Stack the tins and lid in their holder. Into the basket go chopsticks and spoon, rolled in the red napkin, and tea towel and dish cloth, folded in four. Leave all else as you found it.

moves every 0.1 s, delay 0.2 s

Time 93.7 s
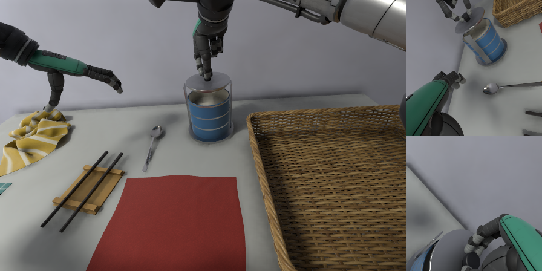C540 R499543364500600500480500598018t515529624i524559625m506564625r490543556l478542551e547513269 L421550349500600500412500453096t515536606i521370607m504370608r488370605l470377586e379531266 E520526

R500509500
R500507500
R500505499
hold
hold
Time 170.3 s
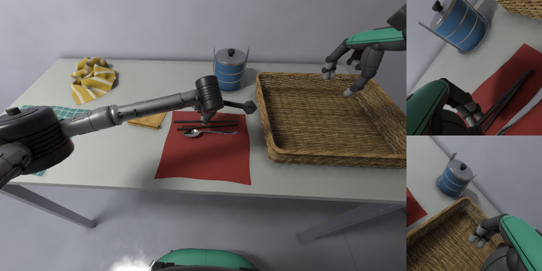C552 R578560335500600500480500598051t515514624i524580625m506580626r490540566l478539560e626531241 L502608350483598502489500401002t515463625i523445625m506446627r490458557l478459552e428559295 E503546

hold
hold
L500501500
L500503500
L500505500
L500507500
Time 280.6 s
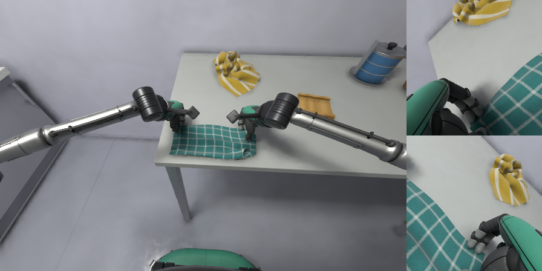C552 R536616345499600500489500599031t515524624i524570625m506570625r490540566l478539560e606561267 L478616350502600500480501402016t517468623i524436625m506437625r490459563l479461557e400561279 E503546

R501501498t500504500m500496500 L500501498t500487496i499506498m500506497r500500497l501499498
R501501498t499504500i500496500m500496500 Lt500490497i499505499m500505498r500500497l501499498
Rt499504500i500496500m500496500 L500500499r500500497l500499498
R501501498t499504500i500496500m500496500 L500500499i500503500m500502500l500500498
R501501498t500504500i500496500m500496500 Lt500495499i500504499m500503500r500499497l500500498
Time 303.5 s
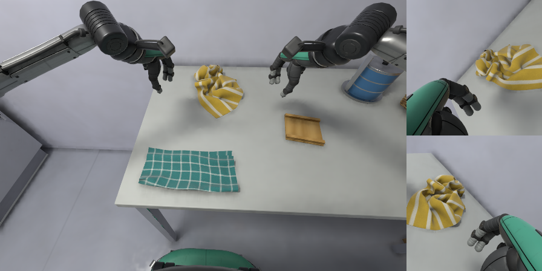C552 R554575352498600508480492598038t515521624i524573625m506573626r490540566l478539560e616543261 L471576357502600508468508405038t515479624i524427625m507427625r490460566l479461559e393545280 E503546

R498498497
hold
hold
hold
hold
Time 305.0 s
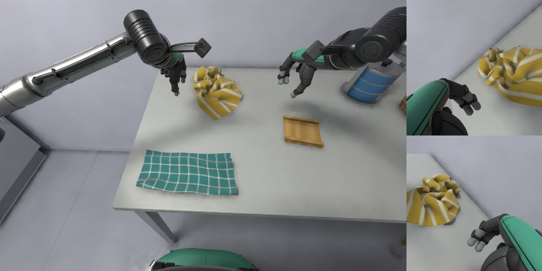C552 R562574350497599512475488596038t515521624i524573625m506573626r490540566l478539560e621541254 L485581361501600506494506400040t515481624i524426625m507426625r490460566l479461559e409549291 E503546

R524498495502497501500 L526518509499484501500
R525498495502497501500 L526518509500484500500e538504512
R525497495502496500500 L525519509500484500500e539502510
R526496494502496500500 L524520509500484500500
R531496491503497501500 L523524508499485500500
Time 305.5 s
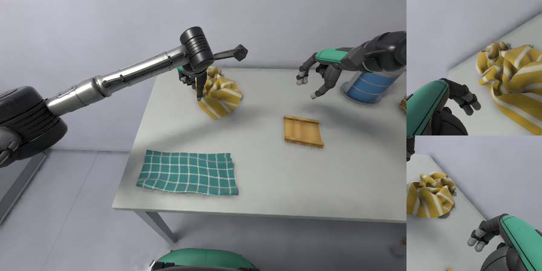C552 R575573348495599516469484594038t515521624i524573625m506573626r490540566l478539560e625538244 L498591366499600504524504403040t515481624i524426625m507426625r490460566l479461559e430552298 E503546

R535496489504497502500 L522528507499485500500
R535495488504497502500 L519528506500486500500
R532495489504497502500 L515525505500488500500
R525496491503498502500 L510520505500491499500
R518497494502499501500 L507515503500494499500
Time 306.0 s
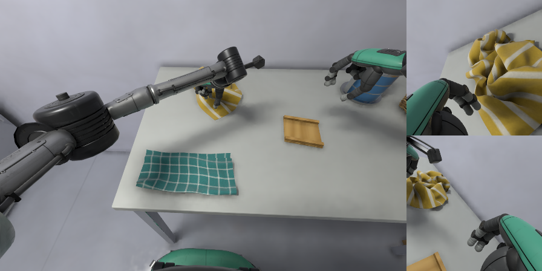C552 R592570343492597522464476590038t515521624i524573625m506573626r490540566l478539560e628531230 L509605370498600501549502413040t515481624i524426625m507426625r490460566l479461559e451555298 E503546

R509499497 L504508502501497500500
hold
hold
hold
hold
L500502500
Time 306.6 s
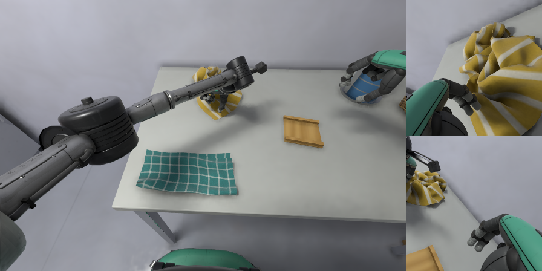C552 R597570341491597524463474589038t515521624i524573625m506573626r490540566l478539560e628529227 L511609371499600502554502416040t515481624i524426625m507426625r490460566l479461559e457556297 E503546

L500505500
L499508500
L499510500
L500511500e502500500
L500511500e502498500
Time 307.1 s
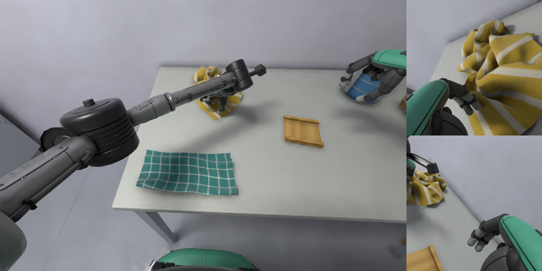C552 R597570341491597524463475589038t515521624i524573625m506573626r490540566l478539560e628530227 L511613371499600502554502416040t515481624i524426625m507426625r490460566l479461559e457557296 E503546

L500508501e501498500
L500505500e501498501
L500502500
hold
hold
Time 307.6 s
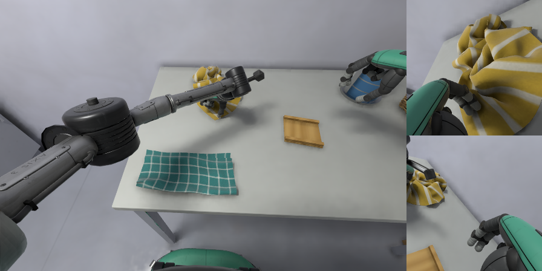C552 R597570341491597524463474589038t515521624i524573625m506573626r490540566l478539560e628530227 L511616372499600502554502416040t515481624i524426625m507426625r490460566l479461559e458556297 E503546

Lt500497500i500502500m500502500
Lt500495500i500505500m500505500
L499502500
Lt501495500i500505500m500505500e499497501
Lt501496500i500505500m500505500
R500500500 Lt500496500m500505500
Lt500496500i500505500m500505500
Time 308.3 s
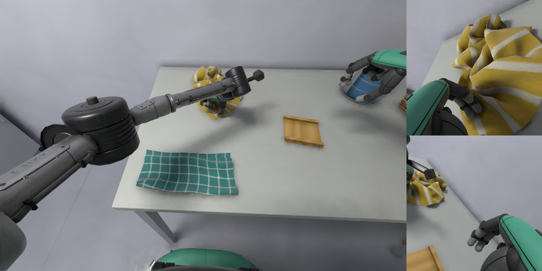C552 R597570341491597524463474589038t515521624i524573625m506573626r490540566l478539560e628530227 L511616372499600502554502416030t515476624i524432625m507432625r490460566l479461559e458555297 E503546

L499502501t500496500i500505500m500505500
Lt500496500i500505500m500505500
Lt501495500i500505500m500505500
Lt501495500i500505500m500505500
Lt501495500i500505500m500505500
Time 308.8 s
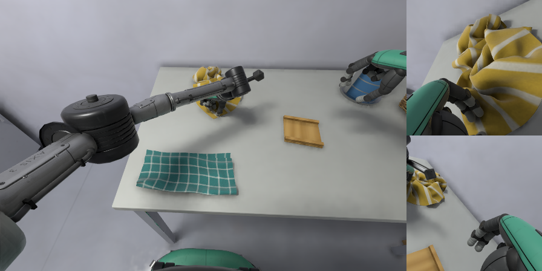C552 R597570341491597524463474589038t515521624i524573625m506573626r490540566l478539560e628529227 L511616372499600502554502416017t514472624i524439625m507440625r490460566l479461559e458555297 E503546

Lt500495500i500505500m500505500
Lt500495500i500505500m500505500
Lt500495500i500505500m500505500
Lt500495500i500506500m500505500
Lt500495500i499506499m500505500
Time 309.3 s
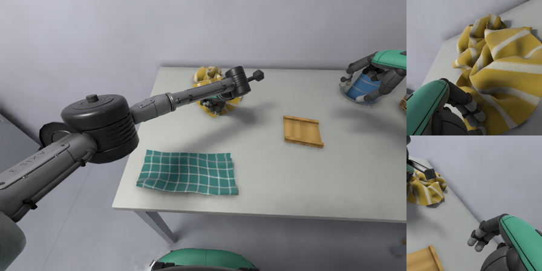C552 R597570341491597524463474589038t515521624i524573625m506573626r490540566l478539560e628529227 L511616372499600502554502416003t515465624i524447626m507447625r490460566l479461559e458555297 E503546

Lt500495500m500504500
Lt500495500
Lt500493499
Lt500493499
Li500501500m499502499
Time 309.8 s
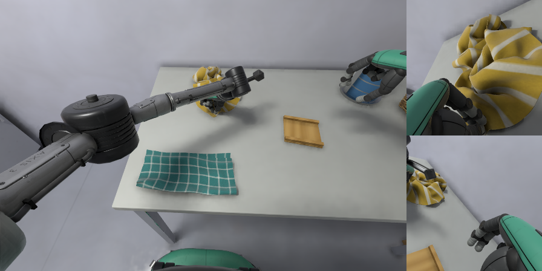C551 R597570341491597524463474589038t515521624i524573625m506573626r490540566l478539560e628529227 L511616372499600502554502416000t515461625i524452625m507452626r490460566l479461559e458555297 E503546

Lt501490496i499504498m499505497r500500499l500500499
Lt502484494i497508497m499508496r500500497l500500497
Lt502480491i497509496m499510494l501500497
Lt502481492r500500497
Lr500500497l501499498
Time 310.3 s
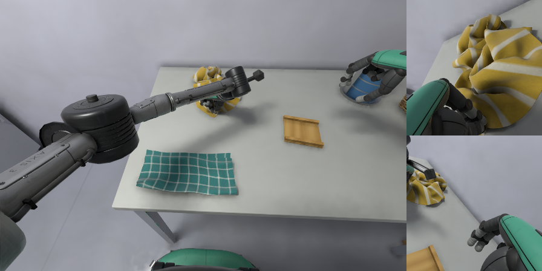C552 R597570341491597524463474589038t515521624i524573625m506573626r490540566l478539560e628529227 L511616372499600502554502416000t515458625i523453625m507453626r490460564l479461558e458555297 E503546

L498501501l500500498
Lr500500497l500500498
Ll500500498
Lr500499497l500499498
L499501501l500499498
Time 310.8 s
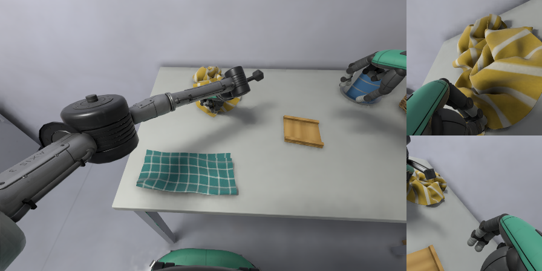C552 R597570341491597524463474589038t515521624i524573625m506573626r490540566l478539560e628529227 L511616372499600502554502416000t516457624i525453625m508453625r490460559l479460554e458555297 E503546

Lr500499498l500499498
Lr500499498
L499501500l500499499
L498501501r499499499
Lr499498499
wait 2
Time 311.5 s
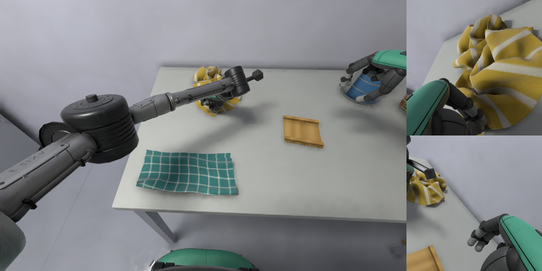C552 R597570341491597524463474589038t515521624i524573625m506573626r490540566l478539560e628529227 L510616373499600502554502416000t516457624i525453625m508453625r490458556l478459551e458555297 E503546

hold
L498496500
L498489500500501500500
L498480501
L498475500501501500500i496508497
L499472499501502501500
L499473500t499500500i499498500m499496500r500501502l501500501
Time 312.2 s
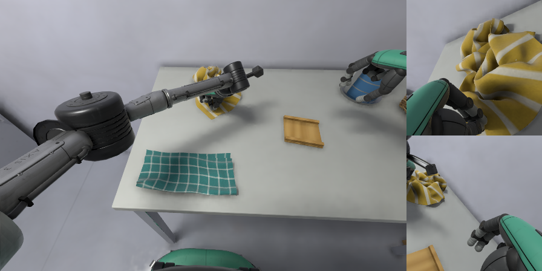C552 R597570341491597524463475589038t515521624i524573625m506573626r490540566l478539560e628529227 L510610373499600502553502415000t516457624i525452625m508453625r490457556l478458551e454553298 E503546

L499480500r500502505l501501504
L499488500r500502507l501502506
L500494500500501500500t501486495i498506498m499505497r500501504l500501503
Lt500490497i498505499m499504498r500499497l500500498
Lt500496499i499502499m500502499r500500497l500499498
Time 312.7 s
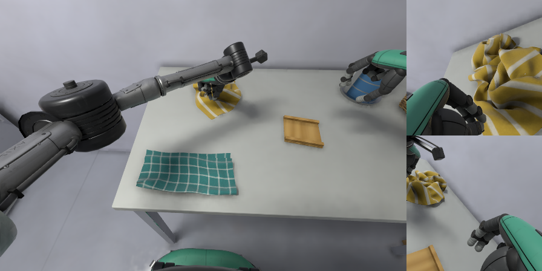C552 R597570341491597524463475589038t515521624i524573625m506573626r490540566l478539560e628529227 L509600373498600503551504414000t516458624i524449625m506450625r490459562l479460556e452550300 E503546

Lt500498499r500499498
Lt500498499i499501499m500501500r500500502l501500502
Lt500498499i500499500m499500500r500500503l501501503
Lr500501504
Ll500501502
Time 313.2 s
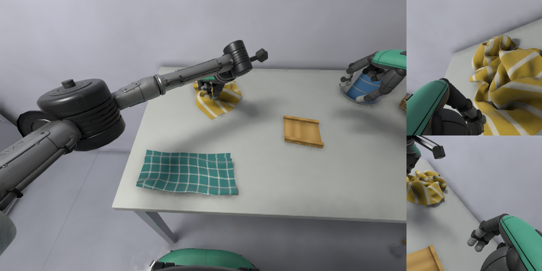C552 R597570341491597524463475589038t515521624i524573625m506573626r490540566l478539560e628529227 L509600373498600503550504414000t515458625i523451625m506450625r490459560l479460555e452550300 E503546

Li501498500
L499501500t500505500i502492502m501493501r500500501l500500501
L499503500500499500500t500517501i503478503m501481502r500500502l500500502
L498506500t501519500i502475501m501478501
L498508500500498500500t500520499i501479500m500483499r500500502
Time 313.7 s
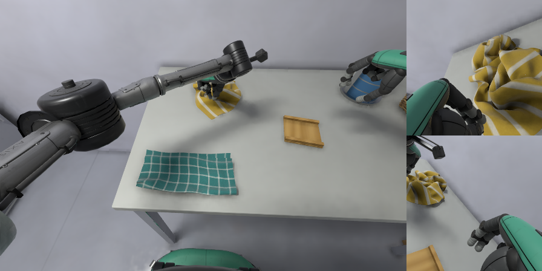C552 R597570341491597524463475589038t515521624i524573625m506573626r490540566l478539560e628529227 L509601373498600503551504414005t514464625i525446627m506442626r490459564l478461558e452550300 E503546

L497508500t500512499i499488497m500490499
L498508499499498499500
L498509499t500501500i498498499
L498509500500498500500
L498508500500498500500e502500500
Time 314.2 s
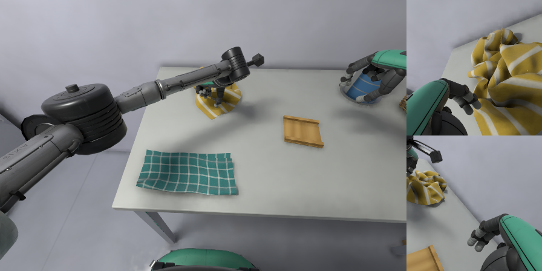C552 R597570341491597524463475589038t515521624i524573625m506573626r490540566l478539560e628529227 L508605372499600502554502416044t515483624i524424626m506424626r490459566l478461559e453552299 E503546

L498508500
L498507500500499500500
L498506500
L499504500500499500500
L499503500
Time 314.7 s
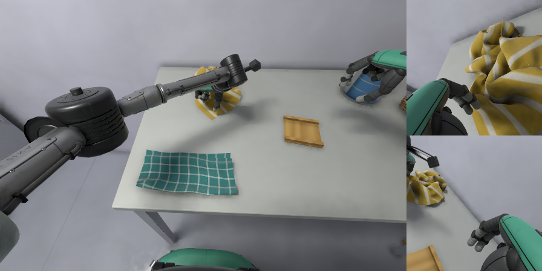C552 R597570341491597524463475589038t515521624i524573625m506573626r490540566l478539560e628529227 L507609373499600502556502417043t515482624i523424626m506424626r490459566l478461559e453553299 E503546

L500502499
hold
hold
hold
L500502500
L500504500
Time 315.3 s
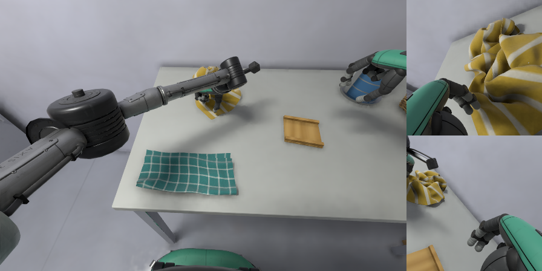C552 R597570341491597524463475589038t515521624i524573625m506573626r490540566l478539560e628529227 L507610372499600502556502417043t515482624i523424626m506424626r490459566l478461559e453553298 E503546

L500507500
L500509500
L500511500
L500510500
L500507500
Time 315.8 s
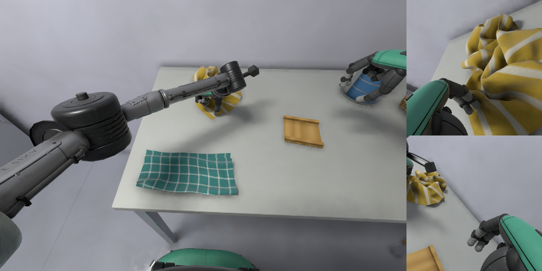C552 R597570341491597524463475589038t515521624i524573625m506573626r490540566l478539560e628529227 L507615373499600502556502417043t515482624i523424626m506424626r490459566l478461559e455555298 E503546

L499504500
L499503499
hold
hold
hold
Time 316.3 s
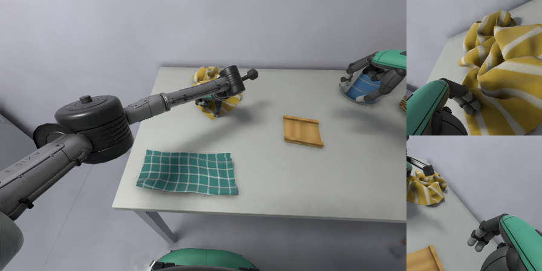C552 R597570341491597524463474589038t515521624i524573625m506573626r490540566l478539560e628529227 L507616373499600502556502417043t515482624i523424626m506424626r490459566l478461559e455556298 E503546

Lt500495501i500506500m500506500
Lt500490501m500511500
Lt500495500i500506500m500506500
Lt501494500i500506500m500505500
Lt501496499i500502499m500502499
Lt501492499i500503499m500504499r500500498l501500499
Lt501488497i500504499m500505498r500500497l501500497
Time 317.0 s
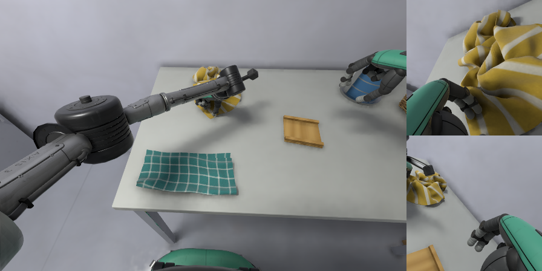C551 R597570341491597524463474589038t515521624i524573625m506573626r490540566l478539560e628529227 L507616373499600502556502417027t514475625i523433625m506434625r490459566l478461559e455556298 E503546

hold
Li500503499m500503499r500500497l501500497
Li500502500m500502500r500500497
Lt500500501i500501500l501499498
Lt500501501r500500497l500500498
Lt500502501l500500498
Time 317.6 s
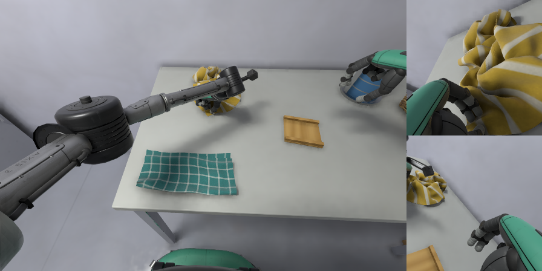C552 R597570341491597524463474589038t515521624i524573625m506573626r490540566l478539560e628529227 L507617373499600502556503417010t515464622i523438624m506439624r490460561l479460555e455556297 E503546

Lt500503501m500499501r500499498l500499499
Lt500504501i500499501r500499500l500499501
Lr500499502l500500502
Lr500500503l500501503
Lt500503501
Lt500503501r500501502l500500502
Lr500500502
Ll500500501
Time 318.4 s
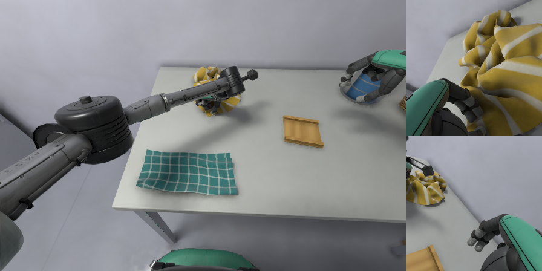C552 R597570341491597524463475589038t515521624i524573625m506573626r490540566l478539560e628529227 L507616373499600502556502417014t515467623i523437625m506439625r490459563l478460557e455556297 E503546

Lr500500502l501500501
hold
Lt500498500i500501500m500501500
Lt501492498i500504499m500504499r500500498l500500499
L500502500t501486496i499507498m499507498r500500497l500500498
Lt501486495i499508497m499507497
Lm500506498r500500497l500500498
Li500504499l501499498
Lr500500497l501499498
